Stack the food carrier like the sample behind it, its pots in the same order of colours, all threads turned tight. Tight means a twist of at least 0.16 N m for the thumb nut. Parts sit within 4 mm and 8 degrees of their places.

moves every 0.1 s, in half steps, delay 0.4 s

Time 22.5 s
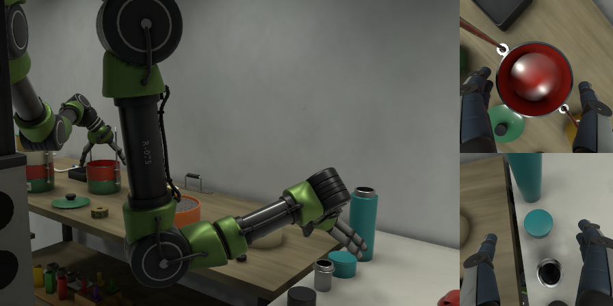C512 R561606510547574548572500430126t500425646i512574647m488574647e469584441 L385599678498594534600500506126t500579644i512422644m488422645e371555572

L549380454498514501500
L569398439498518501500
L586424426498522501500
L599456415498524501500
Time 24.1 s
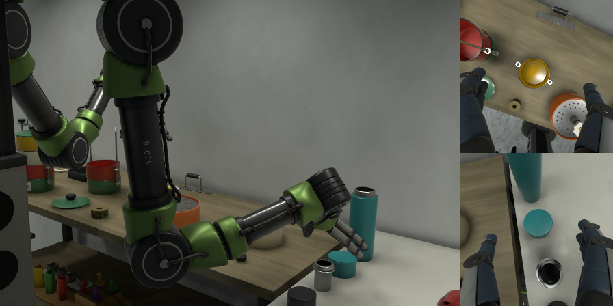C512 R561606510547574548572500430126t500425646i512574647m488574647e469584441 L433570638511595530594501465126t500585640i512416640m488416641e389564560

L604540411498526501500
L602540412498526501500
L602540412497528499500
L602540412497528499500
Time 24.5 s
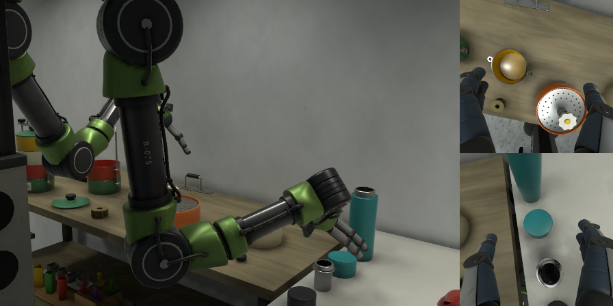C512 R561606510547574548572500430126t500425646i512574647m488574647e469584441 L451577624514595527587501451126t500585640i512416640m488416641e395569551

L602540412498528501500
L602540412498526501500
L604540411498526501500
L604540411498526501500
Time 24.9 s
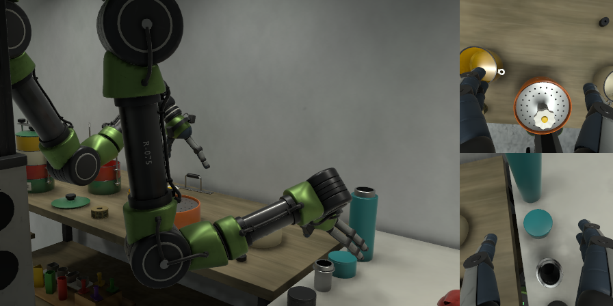C512 R561606510547574548572500430126t500425646i512574647m488574647e469584441 L468584609518596524579501438126t500585640i512416640m488416641e400571545

L604538411498526501500
L602540412498526501500
L602540412498526501500
L602540412497526499500
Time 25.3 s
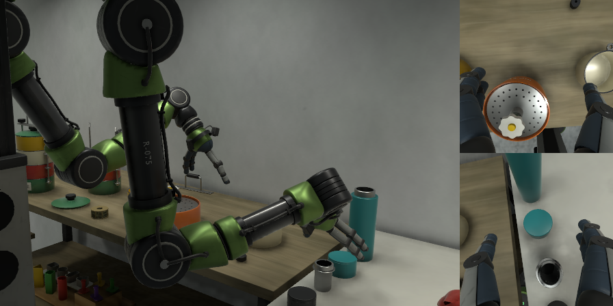C512 R561606510547574548572500430126t500425646i512574647m488574647e469584441 L486591595520596520569501427126t500585640i512416640m488416641e406571540

L598538413498526501500
L593536417500524500500
L579530431500520500500
L561522446499516498500
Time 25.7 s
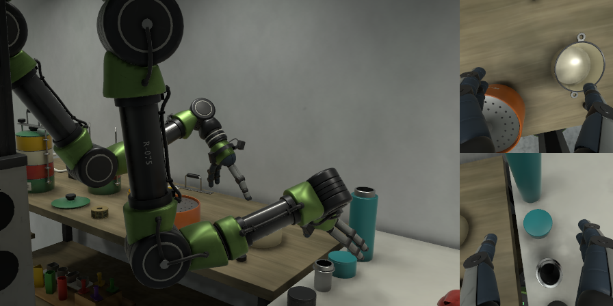C512 R561606510547574548572500430126t500425646i512574647m488574647e469584441 L503598580521596516557501418126t500585640i512416640m488416641e414569536

L538514465499510498500
L517506483499506498500
hold
L499498498
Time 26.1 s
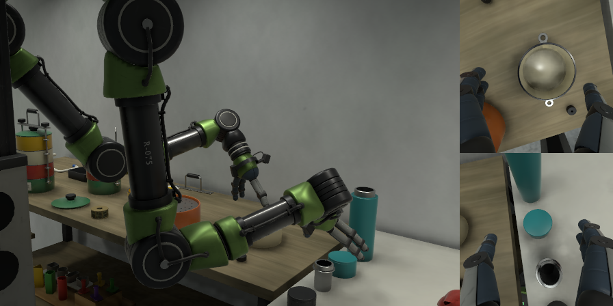C512 R561606510547574548572500430126t500425646i512574647m488574647e469584441 L519604567522597512546501411126t500585640i512416640m488416641e423564534

hold
hold
hold
hold
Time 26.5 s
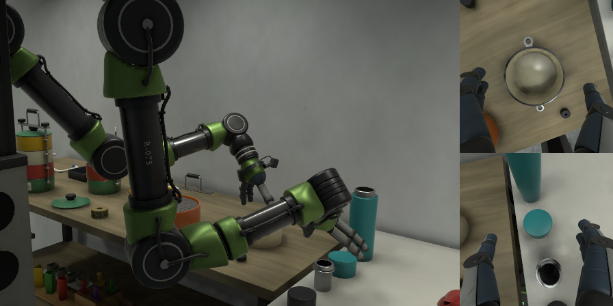C512 R561606510547574548572500430126t500425646i512574647m488574647e469584441 L523606564524597511542500409126t500585640i512416640m488416641e426563533

L494498502
L492498503
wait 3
L498512501t500498501i500502501m500502501
L497526503t500497502i500501501m500504502
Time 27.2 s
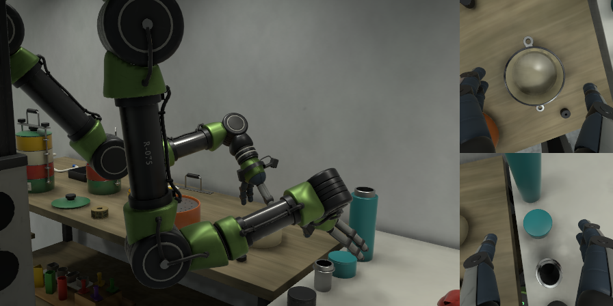C512 R561606510547574548572500430126t500425646i512574647m488574647e469584441 L523606564524597511542500409126t500585640i512416640m488416641e426563533

L498542505m500505503
L497550503t500496502i500503502m500505503
L497548503500500500500t500496502i500504502
L496540499t500497502i500504503
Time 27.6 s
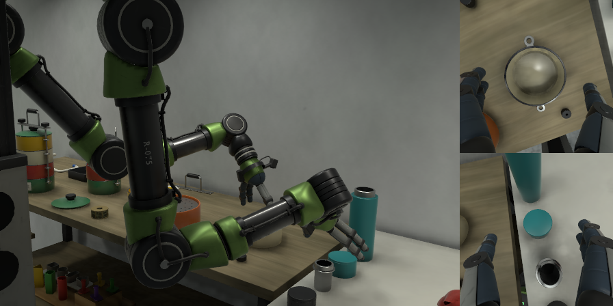C512 R561606510547574548572500430126t500425646i512574647m488574647e469584441 L522606564524596511542500409126t500584640i512417641m488417641e426563533

L496526499t500501500i500501501
L497512499t500496502i500503502m500506503
Lt500499500i500502501m500501500
Lt500495502i500504502m500503501
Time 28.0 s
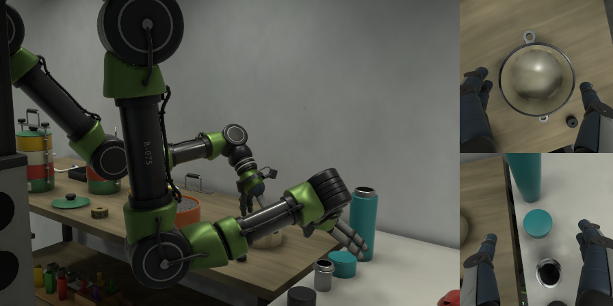C512 R561606510547574548572500430126t500425646i512574647m488574647e469584441 L522614565523597511542500409126t500580642i512420643m488422644e426563533

Lt500499501i500503502m500502501
Lt500491502i500511502m500508501
Lt500497502i500512502m500507501
Lt500503499i500506501
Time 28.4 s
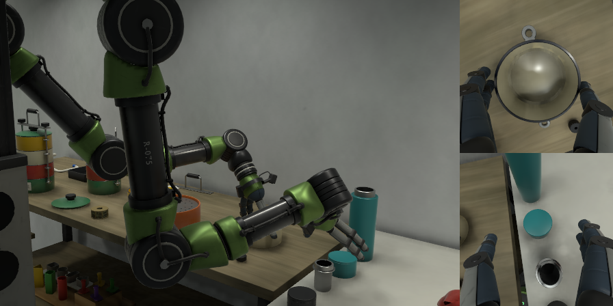C512 R561606510547574548572500430126t500425646i512574647m488574647e469584441 L522617565523597511542500409126t500578644i512422644m488425646e426563533

Li500499500
Lt500490503i500502501m500504501
Lt500482505i500509503m500509503
Lt500478505i500514503m500512503
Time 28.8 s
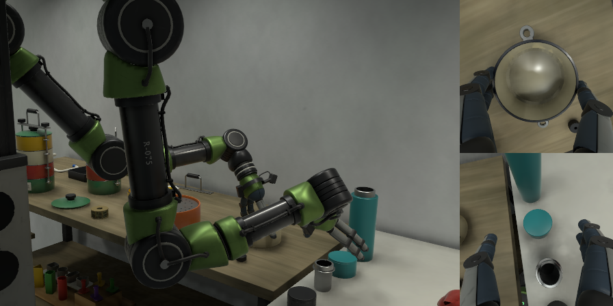C512 R561606510547574548572500430126t500425646i512574647m488574647e469584441 L522617565523597511542500409125t500573645i512432647m488432647e426563533

Lt500483504i500514503m500515503
Lt500486503i500515503m500516503
hold
hold
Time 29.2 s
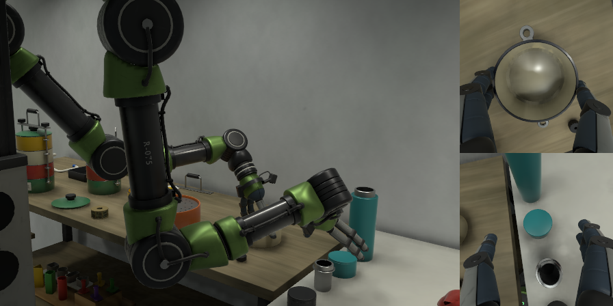C512 R561606510547574548572500430126t500425646i512574647m488574647e469584441 L522617565523597511542500409121t500570646i512432647m488432647e426563533

L496484501
L495466508499498498500
L483444530501490496500
L469430554502482495500
L451422575504474492500
L439420588505470492500
L427422592505468492500
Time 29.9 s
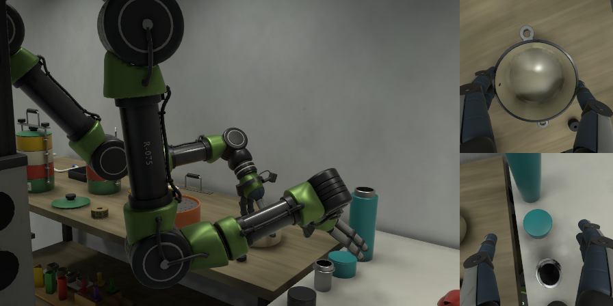C512 R561606510547574548572500430126t500425646i512574647m488574647e469584441 L522615565523597511542500409120t500570646i512433647m488433647e426563533

L421424593507466491500
L417426588507466491500
L414428586506464494500
L411430583507464495500
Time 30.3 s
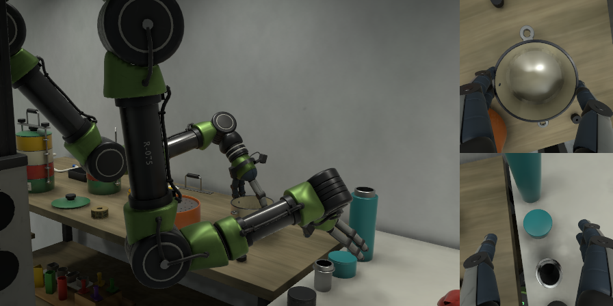C512 R561606510547574548572500430126t500425646i512574647m488574647e469584441 L516604576525595516553500415120t500570646i512433647m488433647e421565535

L409432584507462495500
L407434583506460498500
L405436584506460498500
L405436584504458501500
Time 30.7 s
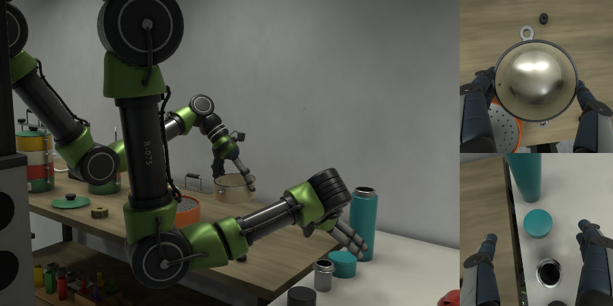C512 R561606510547574548572500430126t500425646i512574647m488574647e469584441 L503592591526593524569500427120t500570646i512433647m488433647e414568538

L405438584505458502500
L402438582503456503500
L402440581503454503500
L399442579503454503500
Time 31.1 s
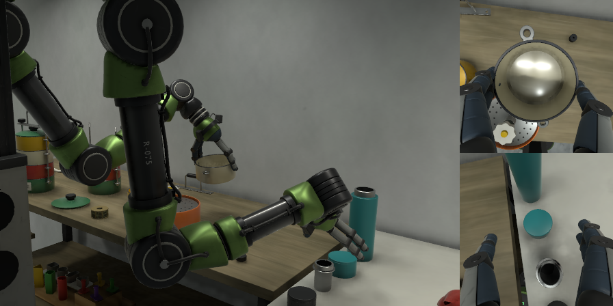C512 R561606510547574548572500430126t500425646i512574647m488574647e469584441 L488581606522592533583500444120t500570646i512433647m488433647e408569541

L399444579501454504500
L397444580499456503500
L398446582498456501500
L398448582496456499500
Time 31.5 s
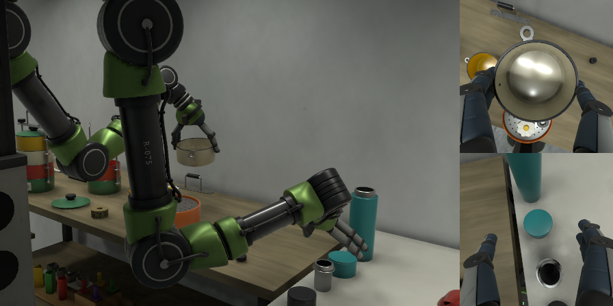C512 R561606510547574548572500430126t500425646i512574647m488574647e469584441 L472571620512592538594502466120t500570646i512433647m488433647e405568547

L395448581494458500500
L395450581493460498500
L393450579491462499500
L393452579490464497500
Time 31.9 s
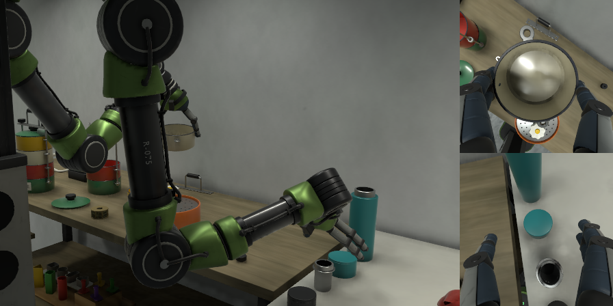C512 R561606510547574548572500430126t500425646i512574647m488574647e469584441 L455562633501592540600503492120t500570646i512433647m488433647e403564554

L390452578490466497500
L389454575490466497500
L386456571490468497500
L382460568490468495500
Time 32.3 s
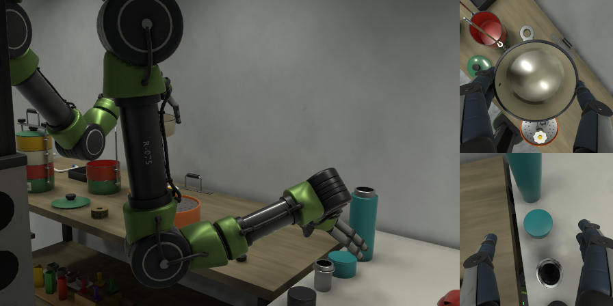C512 R561606510547574548572500430126t500425646i512574647m488574647e469584441 L437554647492593535599503515120t500570646i512433647m488433647e399558564

L380466567492468495500
L377480566494466496500
L378496563499468496500
L388518560501470497500
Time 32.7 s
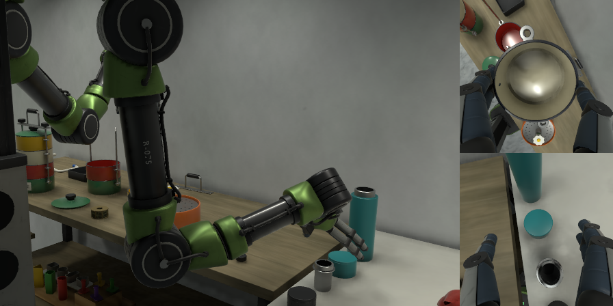C512 R561606510547574548572500430126t500425646i512574647m488574647e469584441 L419547660488596527594502534120t500570646i512433647m488433647e392549575

L400534553504474499500
L425540540504480501500
L449536525
L474522510503494501500
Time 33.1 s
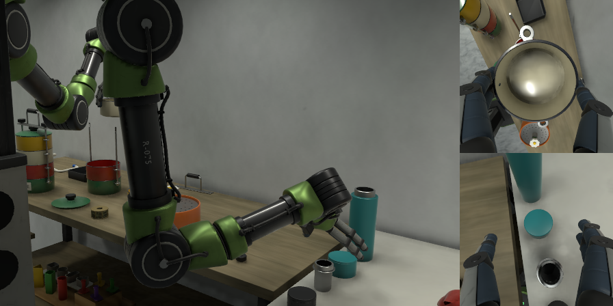C512 R561606510547574548572500430126t500425646i512574647m488574647e469584441 L399544671486597520586502551120t500570646i512433647m488433647e383542583

hold
hold
L501498496
Lt500487503m500516503
